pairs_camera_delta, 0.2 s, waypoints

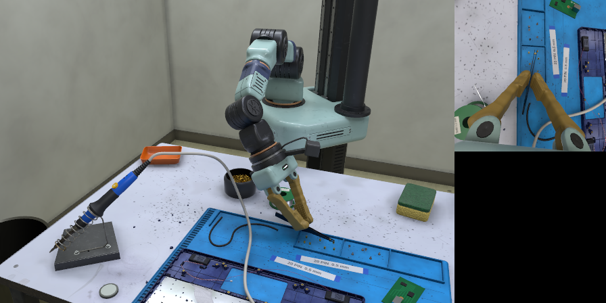R 137 127 760, 48 88 6, -57 36 -73, 2. Camera 486, -1 -90 -44

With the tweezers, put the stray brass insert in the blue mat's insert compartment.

position x=-2 y=+6 z=+4 rotation rx=+0.0 ry=+0.0 rz=+0.1 grip=-1
